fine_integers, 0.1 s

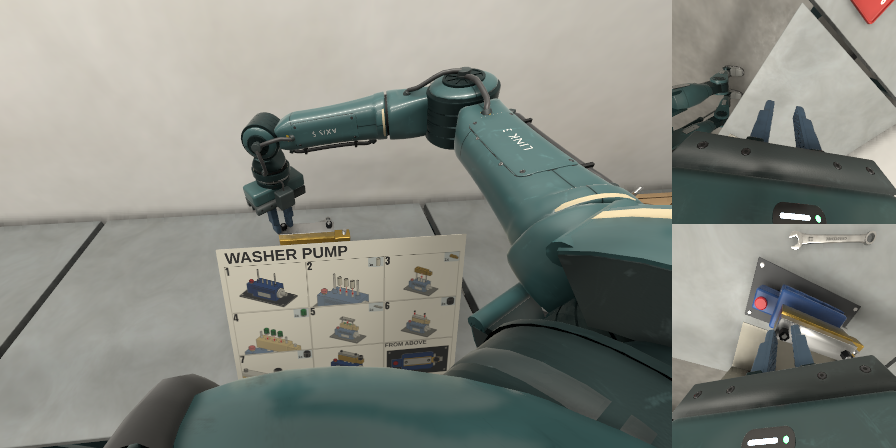R 516 -140 179, -1 0 -100, 19 -98 0, 21. L 468 372 269, 0 1 -100, 100 0 0, 28. Base. Head -30 45. Camera 100 -40 589, 61 -35 -71, -50 -87 0
51561,-13985,17942,31271,3009,-141,2087,46844,37232,26945,-22165,-22169,-51,2792,0,0,0,-5190,7842

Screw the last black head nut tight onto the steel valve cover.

51554,-13997,17921,31275,2925,-135,2087,46834,37238,26961,-22165,-22174,-50,2792,-23,-8,-1,-5190,7841
